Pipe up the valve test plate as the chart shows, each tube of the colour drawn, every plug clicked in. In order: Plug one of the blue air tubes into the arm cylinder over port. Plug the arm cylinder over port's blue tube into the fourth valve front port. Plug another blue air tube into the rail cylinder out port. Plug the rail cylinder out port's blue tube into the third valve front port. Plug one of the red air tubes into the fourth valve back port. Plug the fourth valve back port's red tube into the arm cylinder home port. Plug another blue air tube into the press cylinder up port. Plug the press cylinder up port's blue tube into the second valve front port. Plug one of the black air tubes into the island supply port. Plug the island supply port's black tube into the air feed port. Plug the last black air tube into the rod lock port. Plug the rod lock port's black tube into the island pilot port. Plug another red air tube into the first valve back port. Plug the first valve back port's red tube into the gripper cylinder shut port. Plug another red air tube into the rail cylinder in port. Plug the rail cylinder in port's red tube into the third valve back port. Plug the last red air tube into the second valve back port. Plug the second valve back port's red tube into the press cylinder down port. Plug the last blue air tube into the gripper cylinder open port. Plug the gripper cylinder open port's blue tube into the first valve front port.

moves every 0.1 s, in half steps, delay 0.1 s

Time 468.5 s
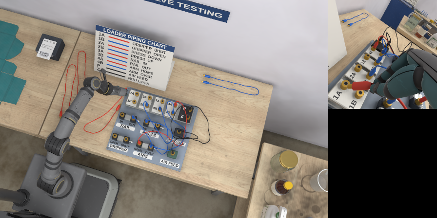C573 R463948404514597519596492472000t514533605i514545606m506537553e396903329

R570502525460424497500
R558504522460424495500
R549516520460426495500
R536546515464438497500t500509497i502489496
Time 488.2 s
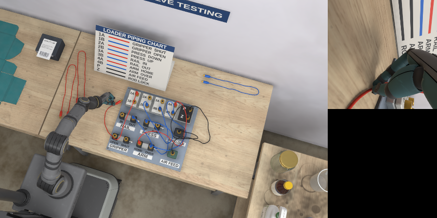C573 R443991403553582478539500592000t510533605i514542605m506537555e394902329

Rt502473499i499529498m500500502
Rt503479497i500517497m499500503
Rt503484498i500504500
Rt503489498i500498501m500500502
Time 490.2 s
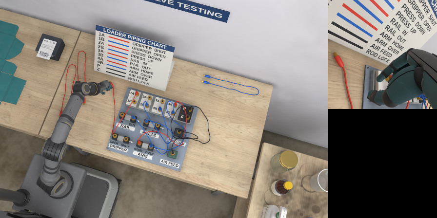C573 R437959410506600492579500562010t513523605i513554605m506536562e394897321

R488500514520522513500t500504499i500497499
Rt500501500i500499500
Rt500501500
Rt500504499i500497499m500500499
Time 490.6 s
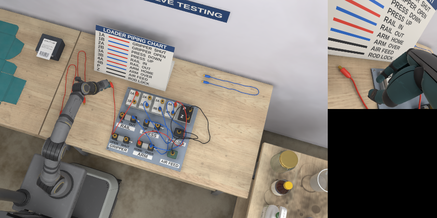C573 R434959413497600505587500550007t513524604i513552605m506536562e393897321

Rt500502500i500501500m499500500
Rt500503499i500497499
Rt501505499i501494499m500500498 B499499500
B492494500
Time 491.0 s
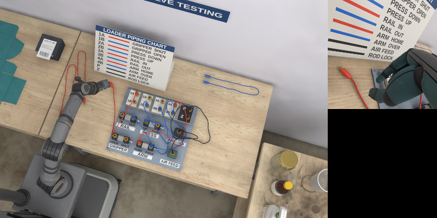C573 R434959413496600506587500549004t513527604i513551605m505536562e393897321

Rt500498501i500504501m500500499 B481484500
Rt499497501i499506501m500500502 B469474500
B460466500
B454461499
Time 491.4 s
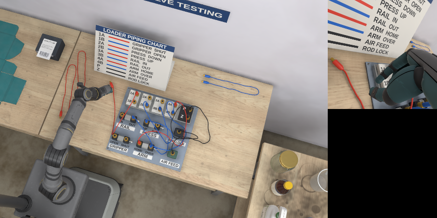C573 R438959403496600506587500549004t513527604i513551605m505536562e396897313

B451459499
B452460499
B457464500
B465470500
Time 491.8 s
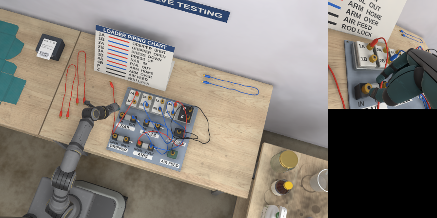C573 R448959380496600506587500549005t512527604i513552605m505536563e406897291

B476479500
B488489500
hold
hold
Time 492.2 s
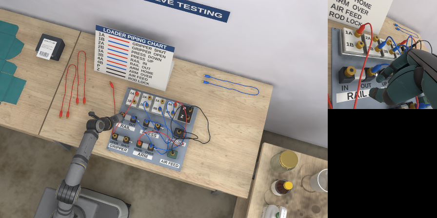C573 R453959369496600506587500549005t512527604i513552605m505536563e412897278

hold
hold
R500484500503504503500
R497470503509510504500
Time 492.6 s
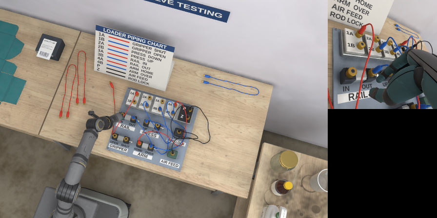C573 R453959370496600506587500549005t512527604i513552605m505536563e411897278

R489470510520522509500
R484480515530532513500
R474494523539542516500
R468500529546548515500
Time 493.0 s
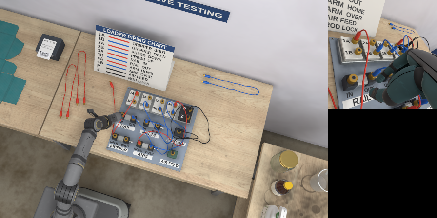C573 R451955371494599515591500540005t512527604i513552605m505536563e410896277

R463502532551552512500
R461502536553552509500
R459508535554552505500
R456514537555554503500
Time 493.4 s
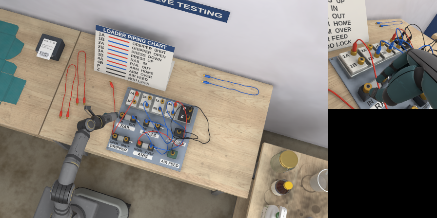C573 R445955378496589545599499511005t512527604i513552605m505536563e406895277

R459526535556554499500
R462540532555554495500
R470564524554552490500
R477586517548548487500
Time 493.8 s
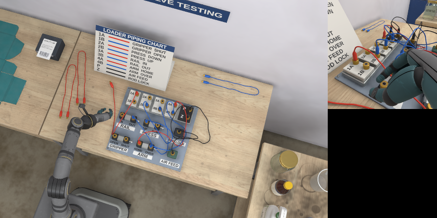C573 R439959384513572568598500481005t512527604i513552605m505536563e401897282

R487604509538536488500
R495610505524522493500
R498600501511510496500
R500580498
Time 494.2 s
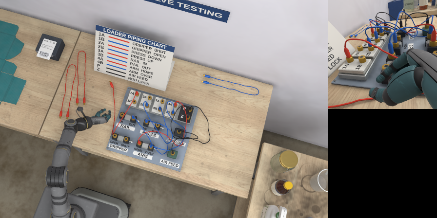C573 R437975386531556577593500463005t512527604i513552605m505536563e397905293

R500548498
R502524499
hold
hold
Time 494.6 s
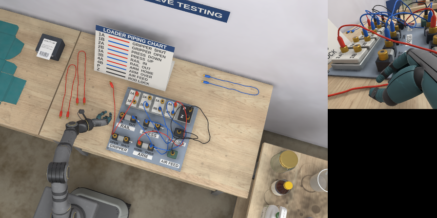C573 R437983386532556577592500462005t512527604i513552605m505536563e397910298

hold
R502474499504500501500
R502448499510498500500
R502416500517494496500
R505398503524484493500
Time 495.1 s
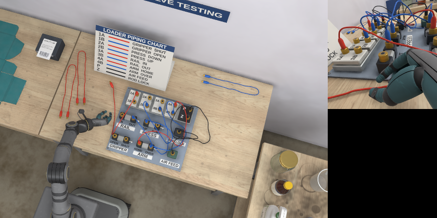C573 R437982386532555577592500462005t512527604i513552605m505536563e397908297

R512400517529468489500
R523412534534450488500
R531434559529436489500
R538456581522428493500
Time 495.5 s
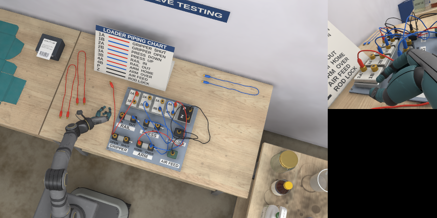C573 R438964389522540589597500476005t512527604i513552605m505536563e397902290

R542480600508424494500
R546506610494424492500
R544540601474432490500
R540568582460444486500
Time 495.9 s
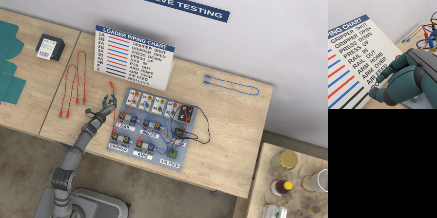C573 R442959404486532594599497516005t512527604i513552605m505536563e406904292

R529594552460462488500
R518606527467478492500
R508600510478490499500
R503582503485498501500
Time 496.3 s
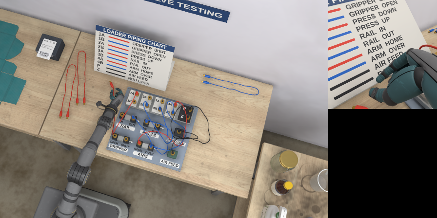C573 R447972414466552579591497541005t512527604i513552605m505536563e418916298

R500550500491500502500
R500524500
hold
hold
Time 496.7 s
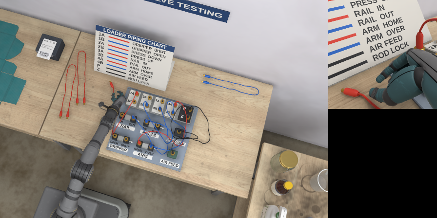C573 R447983414465557575591500542005t512527604i513552605m505536563e420921301

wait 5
R496504509
R491510519502500500500
R485520529
R482528533502498500500
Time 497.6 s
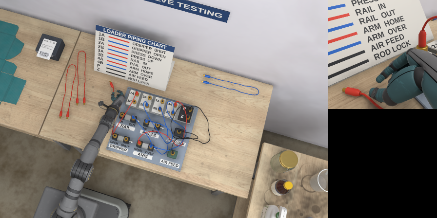C573 R446984416465556575591500542005t512527604i513552605m505536563e419922302

R483532535
R484534533502498500500
R488530524502500500500
R492524515
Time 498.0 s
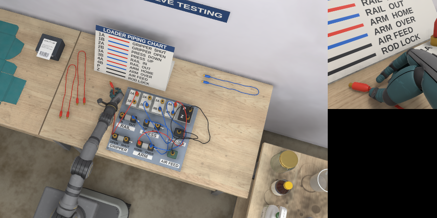C573 R443989421464556575590500543005t512527604i513552605m505536563e418929306

R496514507
hold
hold
Rt500502500i500499500
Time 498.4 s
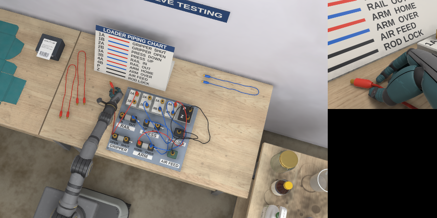C573 R443991423464555575590500543005t513527604i513552605m505536563e417932308

Rt499504500i500497500
hold
Rt499504500i500496500
Rt499504500i500496500
Rt499504500i500496500
Rt499504500i501496500
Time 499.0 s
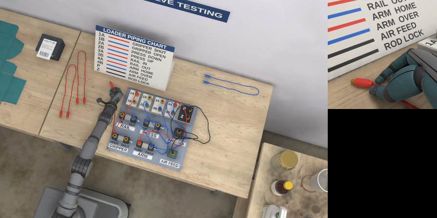C573 R443991423464555575590500543000t514531604i513548605m505536563e417932308

Rt499505500i501495500
Rt499505500i501495500
Rt499506500i501494499
Rt499508499i501493498
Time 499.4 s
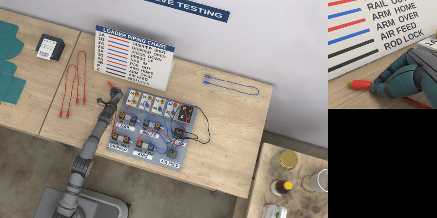C573 R443991423464555575590500543000t514532606i514546606m505536563e417932308

Rt499508498
Rt500513496i502487495m500500498
R502502500t500515495i502484494m500500497
hold
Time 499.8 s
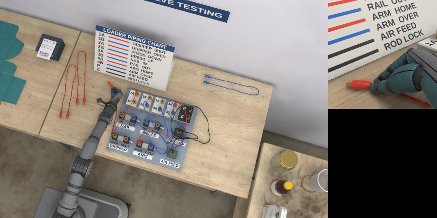C573 R443991423464555575590500543000t514534606i514546606m505536562e417932308

Ri502483494m500500497
Rm500500497
hold
Rm500500497
